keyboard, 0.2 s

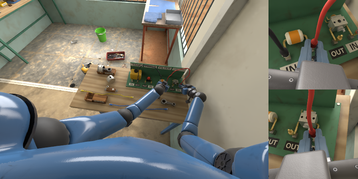R 413 746 496, -16 56 81, 98 -1 20, 12. L 280 748 517, 49 57 66, 80 0 -60, 12. Base. Camera 807, 0 85 52, 100 0 0

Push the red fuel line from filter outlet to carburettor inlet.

R> r11 w1 i1 j1 x12 L> r11 w1 i1 l1 x12
